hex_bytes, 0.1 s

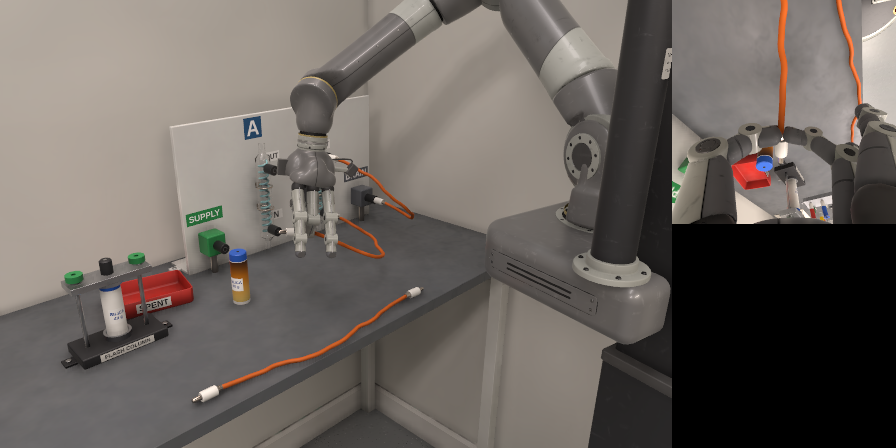R -76 432 1088, -13 99 -11, 30 -7 -95, 0, tips 0 -15 157, 30 100 174, 0 8 160, -30 100 174. Base. Camera 581, -1 35 94, 100 2 0

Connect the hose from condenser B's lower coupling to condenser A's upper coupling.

8027727878357F6968FFF8007FA81080080080080082282F800800800800800800
